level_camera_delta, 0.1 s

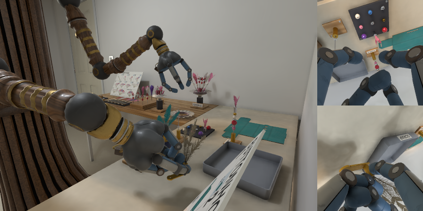R 57 271 409, 75 62 23, 59 -79 17, 0, tips 0 16 152, 14 -3 180, 0 -24 112, -14 0 181. L 107 116 826, 44 88 -20, 18 13 98, 0, tips 0 35 179, 32 0 178, 0 24 133, -33 0 179. Base. Camera 356, -1 25 97, 100 3 0

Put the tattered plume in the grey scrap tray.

R500501500t500503497i493501496m500498502r507500497 L500500500500500500500t500500500i500500500m500500500r500500500 B538494536
